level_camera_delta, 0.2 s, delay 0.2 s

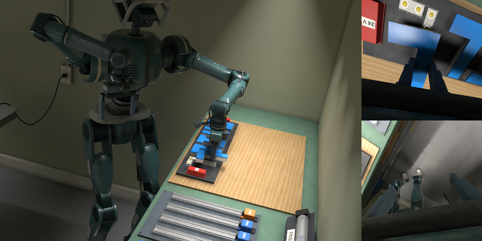R -146 689 1495, 0 100 0, -83 0 -56, 110. L 247 905 1669, 1 100 1, 18 -1 98, 28. Base. Camera 977, 5 42 91, 99 -12 0

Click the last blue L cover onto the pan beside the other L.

R500500500 L461511500500511500490 B500500500
